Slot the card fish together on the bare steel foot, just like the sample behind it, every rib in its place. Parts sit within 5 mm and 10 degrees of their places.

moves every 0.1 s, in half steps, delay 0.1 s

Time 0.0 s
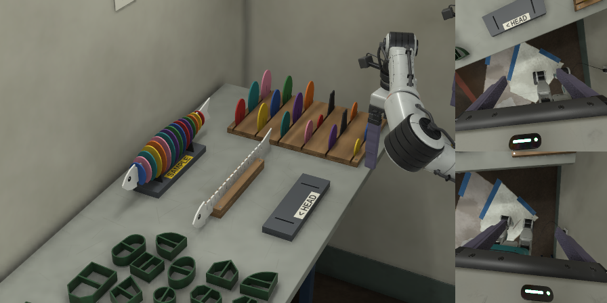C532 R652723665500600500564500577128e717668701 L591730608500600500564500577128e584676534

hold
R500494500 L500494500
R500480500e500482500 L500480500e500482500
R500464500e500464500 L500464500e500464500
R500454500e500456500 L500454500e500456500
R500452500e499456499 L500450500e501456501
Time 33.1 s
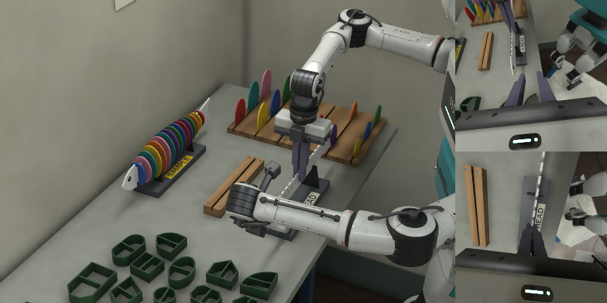C532 R545764631500600500588500453004e581691696 L529749566532571563589500454030e578701498

R499512499
R499514499
R500512500
R501508501
hold
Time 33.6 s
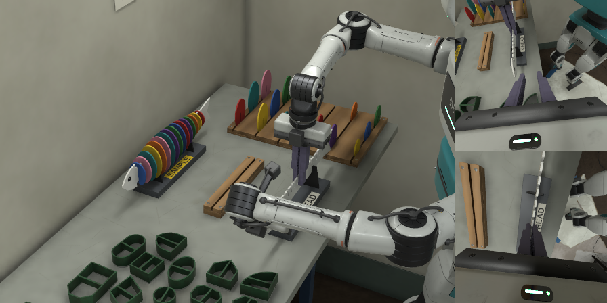C532 R545766631500600500589500453004e581692696 L529749566532571563589500454030e578701498

hold
R500500500
hold
hold
hold
R500500500500500500510
R500500500500500500509
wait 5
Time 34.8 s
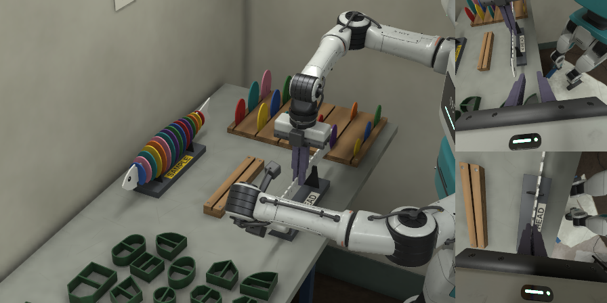C532 R545766631500600500588500453004e581692696 L529749566532571563589500454030e578701498

hold
R500496500 L497502503
R500486500 L493504507
R501470501 L486510517
R501444501 L474516531500502500500
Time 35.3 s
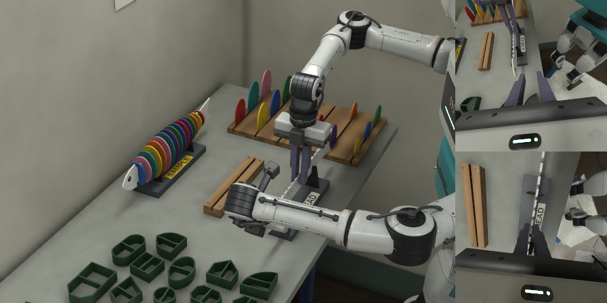C532 R545764631500600500588500453013e582690696 L528750567532571563589500455030e576702501

R507428513500500500508 L467524546
R525434537 L464532555
R545454563 L474538556499500501500
R561478585 L491542554
R571498601 L505542545
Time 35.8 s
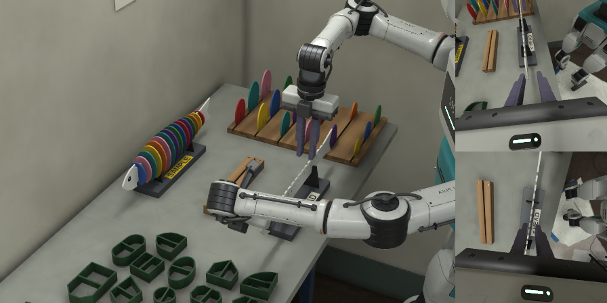C532 R552749641499600500589501453021e591685710 L520758581534571562588499453030e569706518

R574510604 L512538535
R575516602e601516583 L511528526e501508499
R575518602e612516575 L508518514
R574518604 L506510509
R574518604
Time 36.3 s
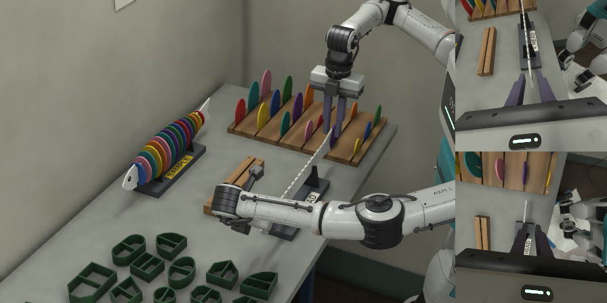C532 R573752670499600500589501453021e621690732 L523766588533571562588500453030e570709518

R574518604 L500500500500500500470
R574516604
R574518604
R573522602
R567528594
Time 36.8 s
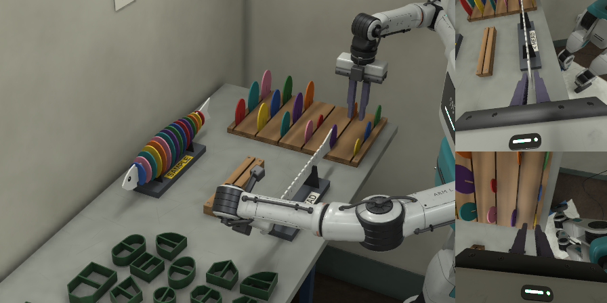C532 R593757699499600500588501453021e661700737 L523766589533571562588500453003e570709518

R554536578 L500500500
R540538558
R522534531e535510488
R510524513
hold
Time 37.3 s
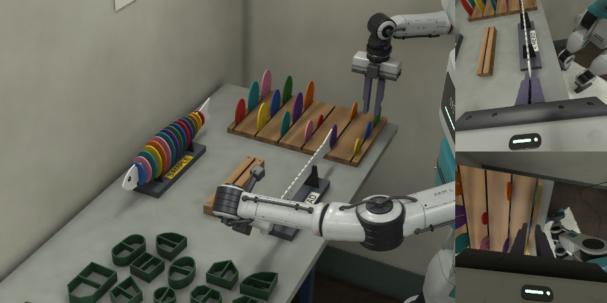C532 R604766715500600500589500454021e677703733 L523766589533571562589500454003e570709518

hold
R500500500
hold
R499504499
R499514499
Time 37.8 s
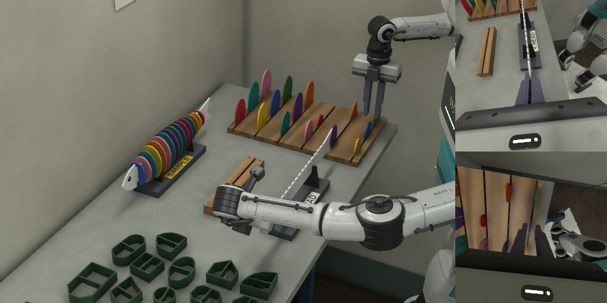C532 R604767715500600501589500453021e677703733 L523766589533571562589500454003e570709518

R497524500
R497534500
R500538500
R501528501
R500514500
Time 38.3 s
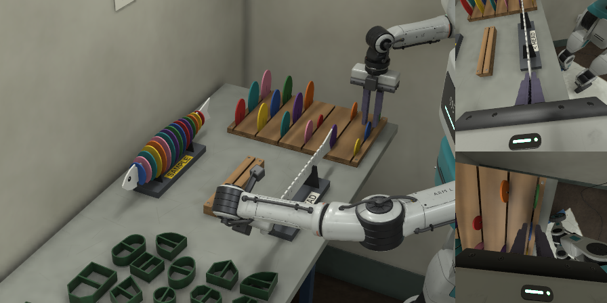C532 R604775715500600501589500453021e677702733 L523766589533571562589500454003e570709518

hold
R501502499
R500500500499500499480
R500500500
hold
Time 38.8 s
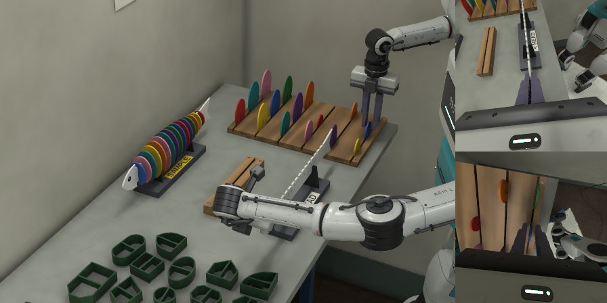C532 R604776715500600500589500453021e676702734 L523766589533571562589500454003e570709518

hold
hold
hold
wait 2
R500486500
R499470499
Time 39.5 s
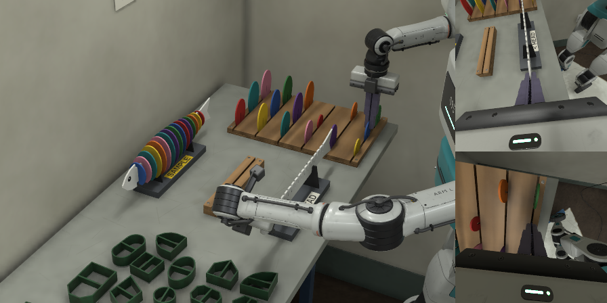C532 R604775715501600500588499453003e676702734 L523766589533571562589500454003e570709518

R492448489e493506504
R482432473501496501500e469508508
R458436443500482500500
R440450416499468499500
R430464400500460500500
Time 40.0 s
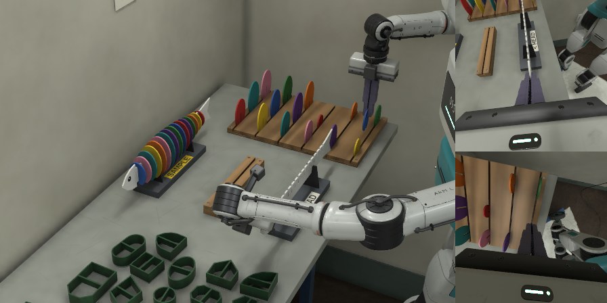C532 R599761708500600500591500459003e668702736 L523766589533571562589500454003e570709518

R427474395500456500500
R427480395497454500500
R426482396497456500500
R425484395499456501500
R426484393499454501500e373468445
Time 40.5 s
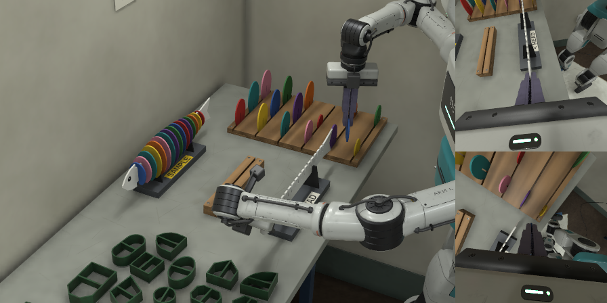C532 R577753677501600501600499503003e621691732 L523766589533571562589500454003e570709518

R426482393499454501500e383466432
R426480396499456501500
R426482396497456503500
R425482395497456503500
R425482395499456501500
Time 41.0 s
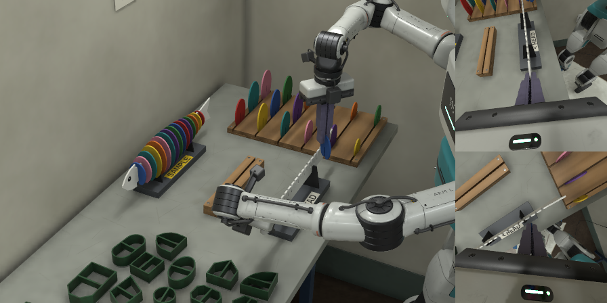C532 R557748647501600500589499545003e591684709 L523766589533571562589500454003e570709518

R425482395499454501500
R425482398499454501500
R425482398500456503500
R425486398499456504500
R425492400499460504500
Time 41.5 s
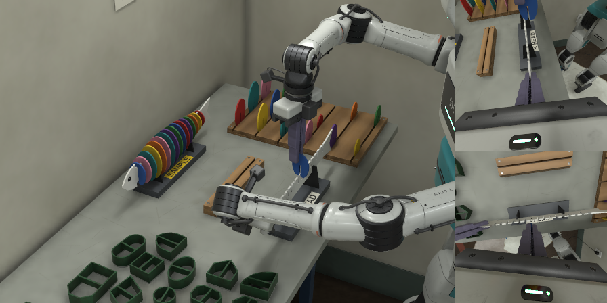C532 R537743617501600501562499579003e576683677 L523766589533571562589500454003e570709518

R434504413500472503500
R447516432500486503500
R464522460
R482522484
R492516500499500501500
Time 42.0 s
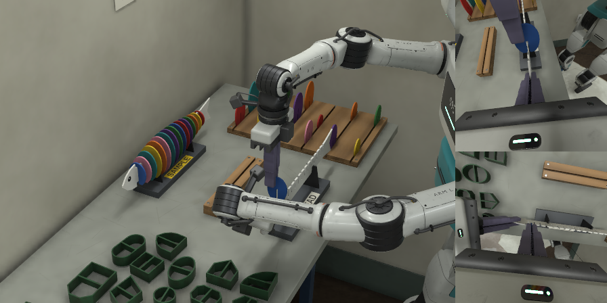C532 R524746598501600501547499588003e574686653 L523766589533571562589500454003e570709518

R497506503
hold
hold
R499502501
R496506501
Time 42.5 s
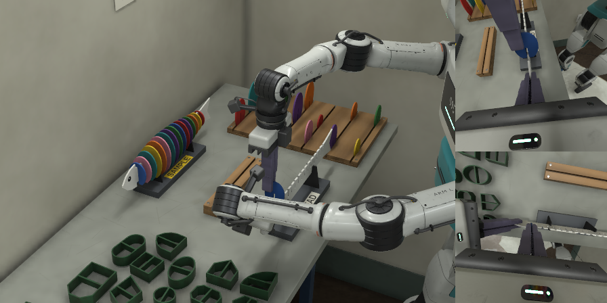C532 R524748598500600500547500588003e574687654 L523766589533571562589500454003e570709518

R494510500
R497510500
R500510500
R500510500
R500510500
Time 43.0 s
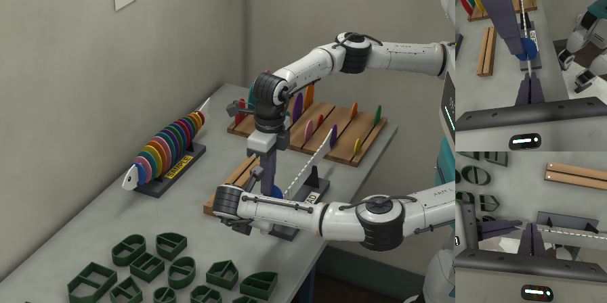C532 R523750598500600500547500588003e573688653 L523766589533571562589500454003e570709518

R500512500
R500512500
R500512500
R500512500
R500512500
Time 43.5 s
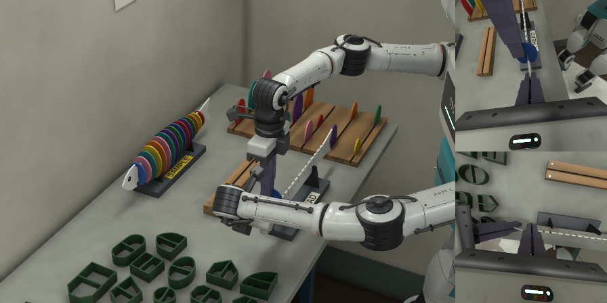C532 R523753598500600500547500588003e573690654 L523766589533571562589500454003e570709518

R500512500
R500512500
R500512500
R500512500
R500512500
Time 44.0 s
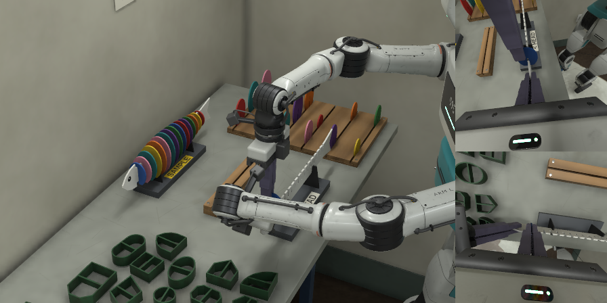C532 R523756598500600500547500588003e573691654 L523766589533571562589500454003e570709518

R499514501
R499514501
R499514501
R499512501
R497512500
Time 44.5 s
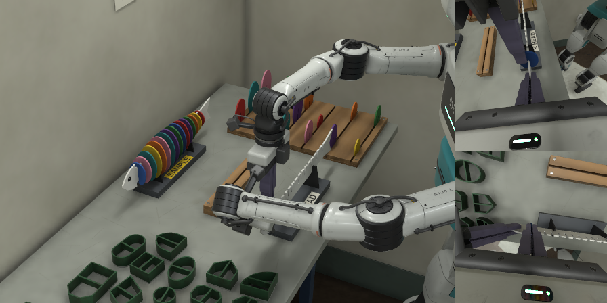C532 R523759598501600500547500588003e573693654 L523766589533571562589500454003e570709518

R497514500
R497514500
R499514501
R499512501
R499512501
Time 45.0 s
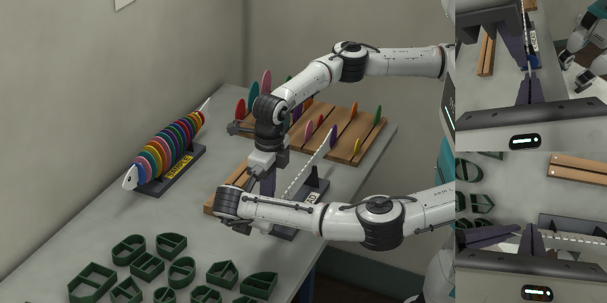C532 R523762598501600500547500588003e573694654 L523766589533571563589500454003e570709518

R497512500
R497510500
hold
R497504503
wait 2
R500500500500500500500
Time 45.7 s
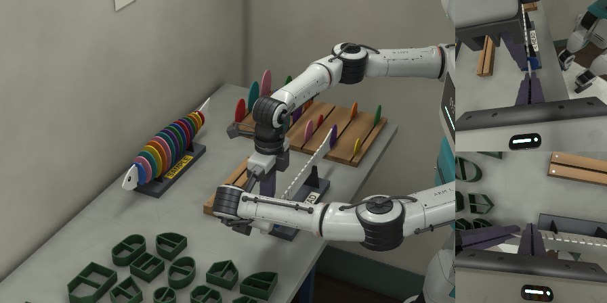C532 R523764598501600500547500588003e573695654 L523766589533571562589500454003e570709518

hold
hold
hold
R500500500500500500510
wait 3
R500496500
R497486500501500501500
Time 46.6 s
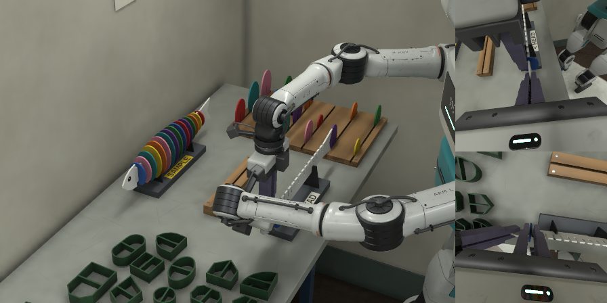C532 R523764598501600500547500588013e573695654 L523766589533571562589500454003e570709518

R497466500
R499440501
R506426514500502500507
R517434545500510500500
R526454578500522500500
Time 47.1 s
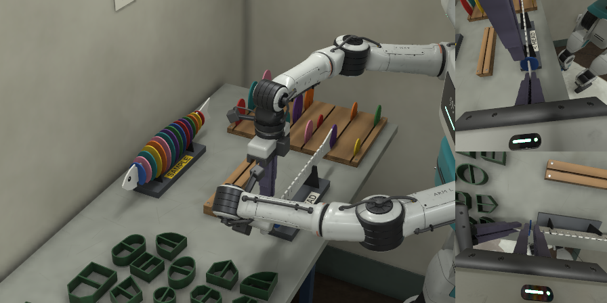C532 R524750601500600500548500588013e573687660 L523766589533571562589500454003e570709518

R536478605500538500500
R541498619499550499500
R541510625499554499500
R541514625501554499500
R543516623501554499500
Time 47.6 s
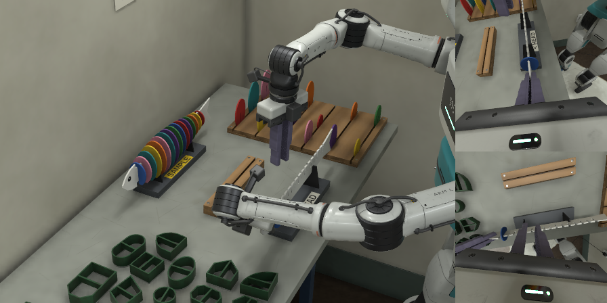C532 R534747631499600499579501561020e581686694 L523766589533571562589500453003e570709518

R541516622500556497500
R543516623500556497500
R543514623500554497500e576506586
R541514622501552499500e581504577
R541514622501552499500
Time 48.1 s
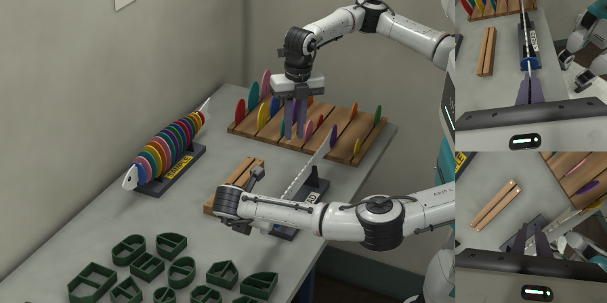C532 R545750666499600499599501513020e602688720 L523766589533571562589500453003e570709518

R543514621501554499500
R543516621501554499500
R540520621501552499500
R537524612501544499500
R532532592501530499500
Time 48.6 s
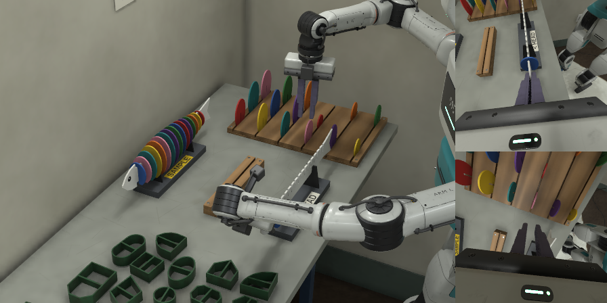C532 R556755699500600500593500463020e626694734 L523766589533571562589500453003e570709518

R522536565501514499500
R511532537500504500500
R504522516
R501512504
hold
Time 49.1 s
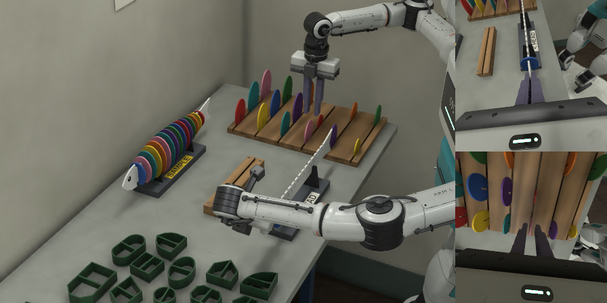C532 R561763712500600499589500454020e632696736 L523766589533571562589500454003e570709518

hold
hold
R500510497
R500522497
R500534497
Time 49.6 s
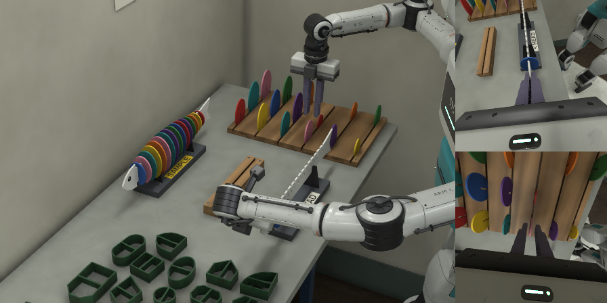C532 R561765712500600500589500454020e632697736 L523766589533571562589500454003e570709518

R499540499
R500532500
R500518500
R500508500
hold
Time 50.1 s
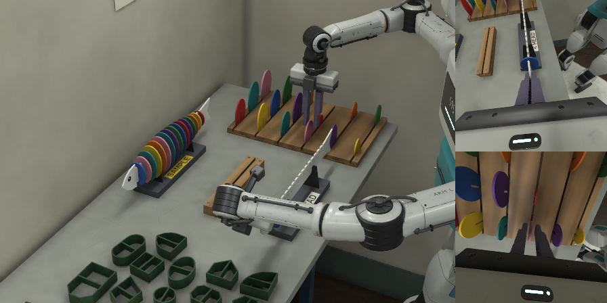C532 R561773711500600500589500454020e631698736 L523766589533571562589500454003e570709518

hold
R500500500500500500480
hold
hold
hold
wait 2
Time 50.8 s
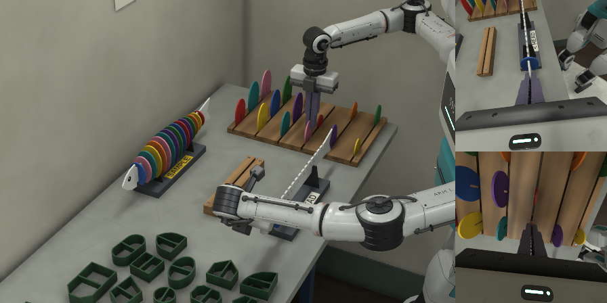C532 R561773711500600500589500454003e631698736 L523766589533571562589500454003e570709518

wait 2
R500486500
R500468497
R496446487e493484496
R489432469501494499500e480476494
R479434433501474499500
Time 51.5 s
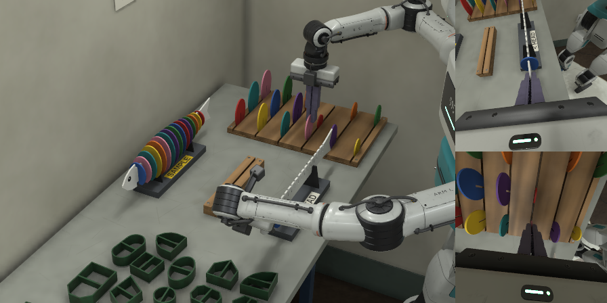C532 R560766710500600500589500454003e631696736 L523766589533571562589500454003e570709518

R468446399501456499500
R461460384500448500500
R460470379499446499500
R460476379497444500500
R460478379499444501500e414480438
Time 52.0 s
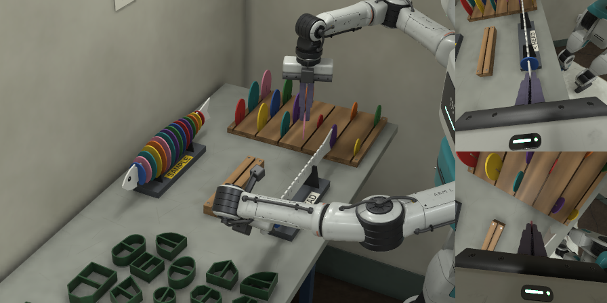C532 R551751680501600501600499497003e607690724 L523766589533571562589500454003e570709518

R461478378499444501500e419478431
R460476377500446500500e420476419
R459476378499446501500
R460478379499444501500
R460478379499444501500
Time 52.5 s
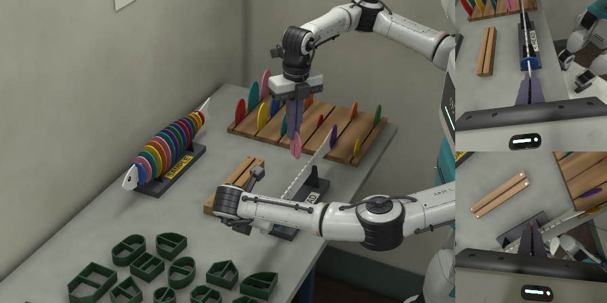C532 R540745646500600501587499549003e585684701 L523766589533571562589500454003e570709518

R459478378499444501500
R459480378499446501500
R461486381499448501500
R466498396499462501500
R471512416500480503500
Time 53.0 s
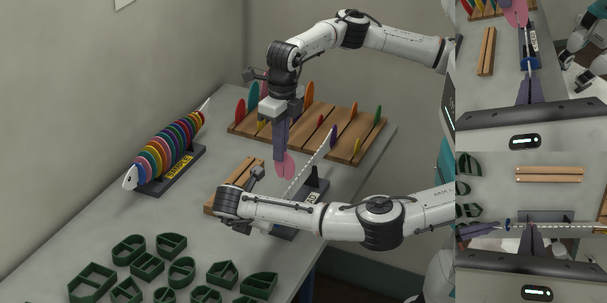C532 R529740612501600500551499586003e574683668 L523766589533571562589500454003e570709518

R481522449500492503500
R490524479
R496514496
hold
hold
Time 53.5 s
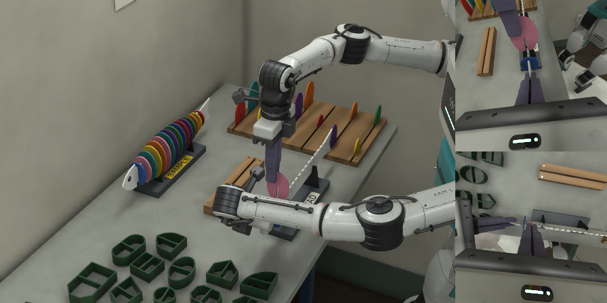C532 R526744603500600500546500589003e574685660 L523766589533571562589500454003e570709518

hold
R499504499
R499508499
R499510499
R500510500
R500512500
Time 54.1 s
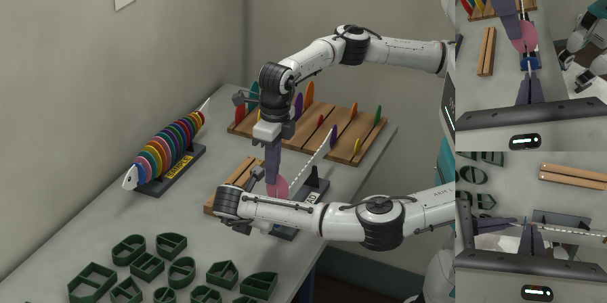C532 R526746602500600500546500589003e573686660 L523766589533571562589500454003e570709518

R500512500
R500510500
R500510500
R500510500
R500512500
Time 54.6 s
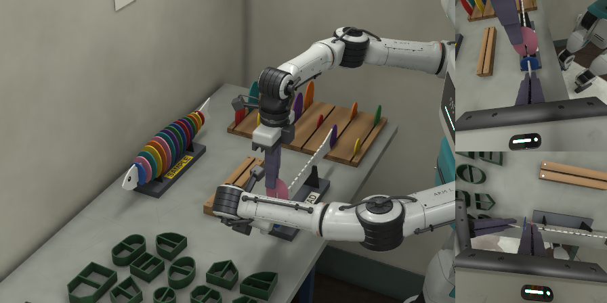C532 R526749602500600500546500589003e573687660 L523766589533571562589500454003e570709518

R497512500
R497512500
R499512501
R499514501
R499514501
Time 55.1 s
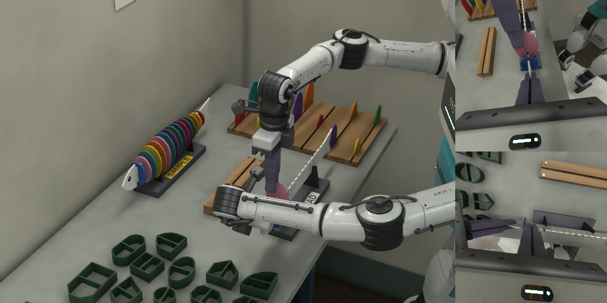C532 R526752602500600500546500589003e573689660 L523766589533571562589500454003e570709518

R499512501
R499512501
R499512501
R499512501
R499512501
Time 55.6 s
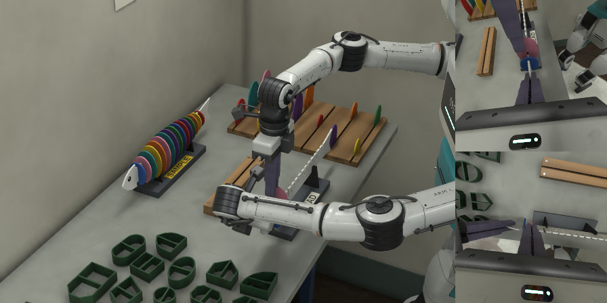C532 R526755602500600500546500589003e573691661 L523766589533571562589500454003e570709518

R499512501
R499512501
R499514501
R499514501
R499512501
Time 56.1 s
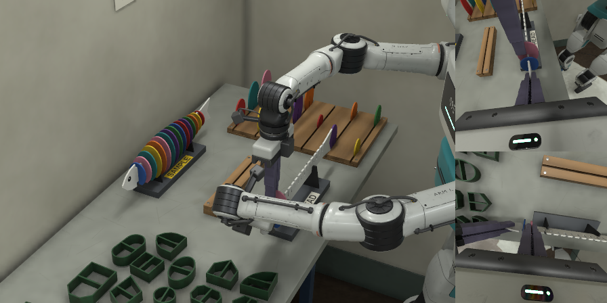C532 R526758602500600500546500589003e573692661 L523766589533571562589500454003e570709518

R497514500
R497514500
R499514499
R499514499
R497512500
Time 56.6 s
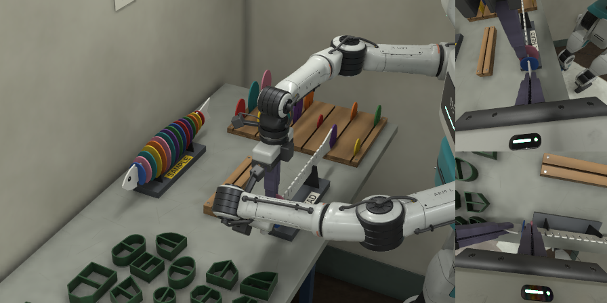C532 R526761602500600500546499589003e573693661 L523766589533571562589500454003e570709518

R497512500
R497512500
R499510499
hold
hold
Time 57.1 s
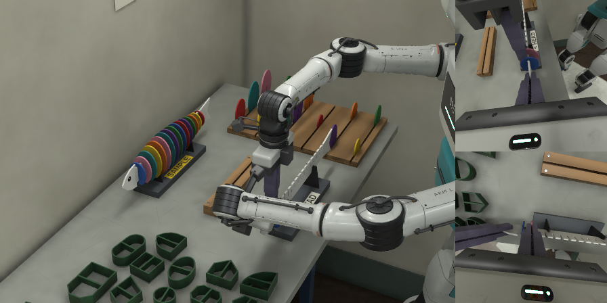C532 R526762602500600500546499589003e572694661 L523766589533571562589500454003e570709518

R500500500500500500500
hold
hold
hold
R500500500500500500510
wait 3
R499496499
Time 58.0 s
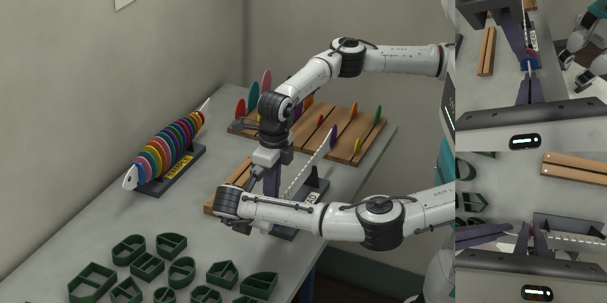C532 R526762603501600500546499589013e572694661 L523766589533571562589500454003e570709518

R499486499
R500468500
R500444503
R501432516499504501507
R507438547500512500500
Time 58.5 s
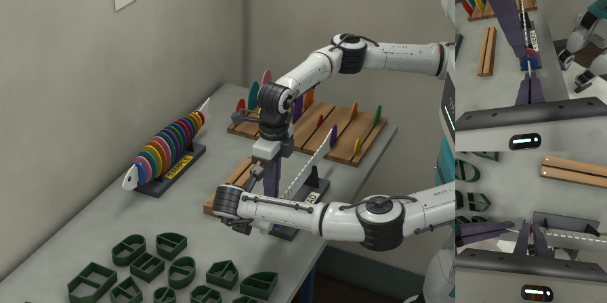C532 R526753603500600500547500588013e573689662 L523766589533571562589500453003e570709518

R513456582500524500500
R516478608500540500500
R519496619500550500500
R519506622500552497500
R520510623500554497500
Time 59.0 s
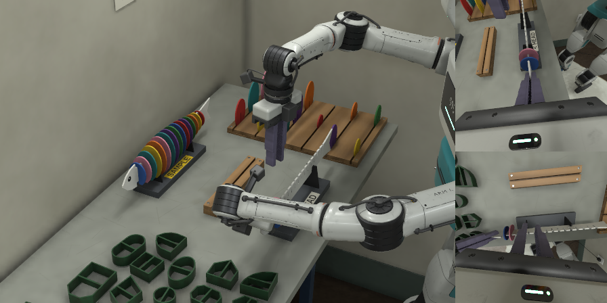C532 R529745629499600500573501568020e579686690 L523766589533571562589500453003e570709518

R520512623501554499500
R519512622501552499500
R519512622501552499500
R520512623501554499500e559504571
R519512622500554500500e560506564
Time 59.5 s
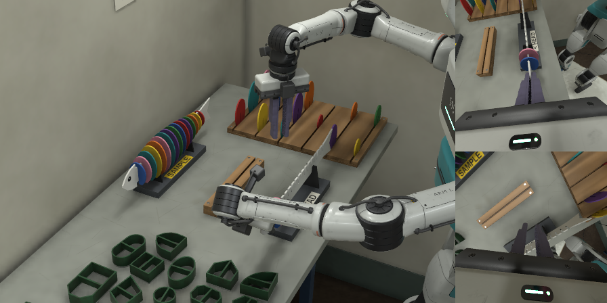C532 R535749664500600500597500522020e594688714 L523766589533571562589500453003e570709518

R519510622500552500500e562506557
R519510622501552499500
R517510620501552499500
R517516620501552499500
R517524612500544500500
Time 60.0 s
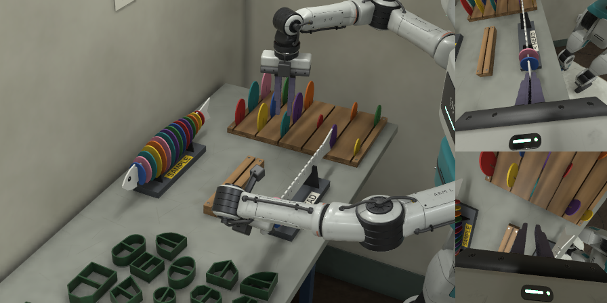C532 R540752698500600500596500471020e610691727 L523766589533571562589500454003e570709518

R515532592501528501500
R509534564503514500500
R505530534
R501522513
R500510503
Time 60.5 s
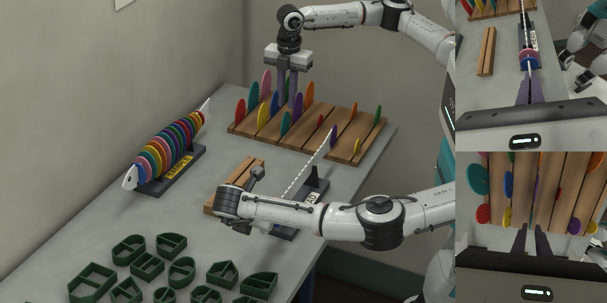C532 R543759716500600500588500453020e616694730 L523766589533571562589500454003e570709518

R500502500
hold
hold
R499508499
R500516497
R500526497
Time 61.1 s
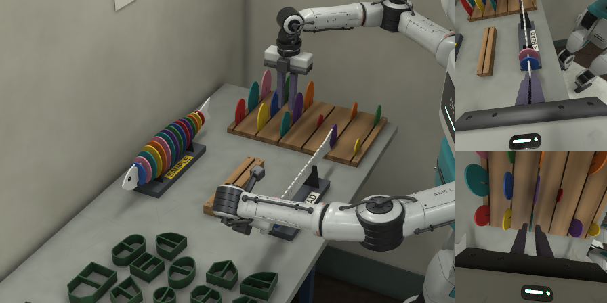C532 R542762717500600500589500453020e616695730 L523766589533571562589500454003e570709518

R499528499
R500522500
R500514500
R500508500
R500502500
